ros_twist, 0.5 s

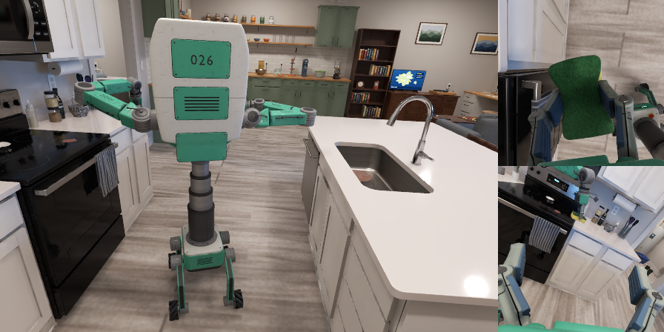R 357 -217 237, 28 96 -7, 93 -25 26, 116. L 536 357 153, 31 0 -95, 0 -100 0, 42. Base. Camera -1522 141 624, 89 -25 -39, -25 -97 4

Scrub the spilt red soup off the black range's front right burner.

right_twist: {linear: {x: 0.000, y: 0.001, z: 0.000}, angular: {x: 0.00, y: 0.00, z: 0.00}}
right_gripper: {position: 0.116}
left_twist: {linear: {x: 0.000, y: 0.001, z: 0.000}, angular: {x: 0.00, y: 0.00, z: 0.00}}
left_gripper: {position: 0.041}
cmd_vel: {linear: {x: 0.250, y: 0.060}, angular: {z: 0.646}}
